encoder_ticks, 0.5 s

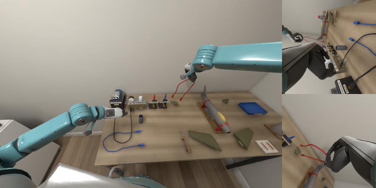R joints 115 24 -120 87 63 -60 52, 616 -172 321, 17 -38 -91, 96 28 6, 0, tips 17 38 107, 19 52 109, 6 45 62. L joints 2 54 -21 133 40 -47 -38, 404 212 167, 61 12 -79, -26 96 -6, 9, tips 18 -30 106, 18 -64 108, 6 -43 75. Torso joints 430. Base. Head 12 44. Camera 113 17 640, 70 15 -70, 21 -98 0
3354,2323,688,3038,2761,1366,2635,0,17,38,107,19,52,109,6,45,62,2070,2657,1807,3560,2502,1508,1611,9,18,-30,106,18,-64,108,6,-43,75,430,0,0,2048,2185,2550

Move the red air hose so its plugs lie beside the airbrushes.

3337,2209,707,3108,2748,1277,2836,0,20,55,97,22,37,97,6,45,63,2068,2657,1807,3559,2501,1510,1610,9,18,-30,106,18,-63,108,6,-44,75,430,0,0,2048,2185,2550
